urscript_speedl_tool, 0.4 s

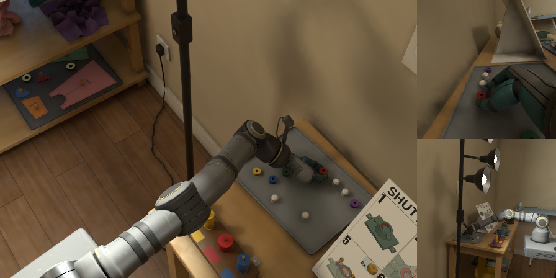R 284 1191 717, 72 61 33, 42 0 -91, 6, tips 13 26 104, 13 52 105, 5 37 58. Base. Camera 1214, 0 83 56, 100 0 0

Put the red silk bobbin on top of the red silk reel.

speedl(in_tool([-0.059, 0.045, -0.180, -0.02, 0.00, 0.02]), a=5)
rq_move(255)
set_thumb([0.000, 0.000, 0.000])
set_index([0.000, 0.000, 0.000])
set_middle([0.000, 0.000, -0.007])
set_base([0.000, 0.000, 0.000])
